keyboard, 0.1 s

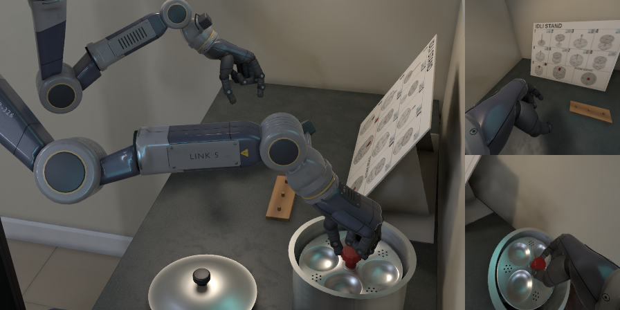R 171 713 790, 0 100 0, 99 0 -16, 13, tips 20 27 125, 15 65 125, 7 45 63, -10 43 56, -22 42 51. L 12 713 1316, 20 87 -45, -92 0 -40, 34, tips 15 -13 124, 15 -80 126, 6 -44 74, -10 -40 67, -22 -39 59. Base. Camera 884, -1 55 83, 100 3 0

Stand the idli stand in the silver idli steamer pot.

R> f1 x13
